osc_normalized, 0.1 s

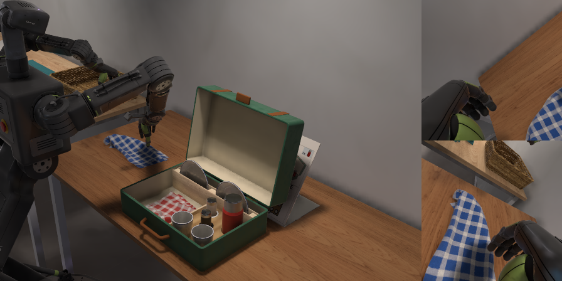R 484 1 90, 4 10 -99, 35 93 11, 50, tips 15 14 125, 21 79 125, 4 79 125, -13 80 121, -28 82 109. L 457 196 245, 0 1 -100, -100 -1 0, 50, tips 15 -14 124, 21 -79 125, 4 -80 125, -13 -80 121, -28 -82 109. Base. Camera -541 -1508 1021, 60 65 -46, 74 -67 1

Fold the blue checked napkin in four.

[0.022, 0.044, -0.021, -0.043, 0.013, 0.145, -0.04, 0.000, 0.000, 0.000, 0.000, 0.000, 0.000, 0.000, 0.000, 0.000, 0.000, 0.000, 0.000, 0.000, 0.000, 0.000, -0.001, 0.004, 0.000, 0.000, 0.000, 0.000, -0.06, 0.000, 0.000, 0.000, 0.000, 0.000, 0.000, 0.000, 0.000, 0.000, 0.000, 0.000, 0.000, 0.000, 0.000, 0.000, 0.000, 0.000, 0.000]
